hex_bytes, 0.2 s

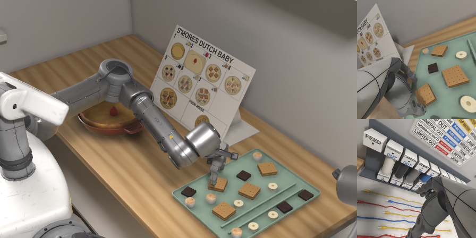R 437 926 850, 0 100 0, 97 0 24, 104, tips 9 -10 133, 25 112 135, 7 113 135, -11 113 131. L 106 1108 1307, 0 100 0, -32 0 -95, 38, tips 12 -13 134, 16 -88 136, 7 -47 81, -11 -44 71. Base. Camera 1163, -1 57 82, 100 1 0

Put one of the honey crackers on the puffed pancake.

8008008008008008000008008008008008008008008008008008008008057FA817800800800A19800800800800800800800800800800800800800800800
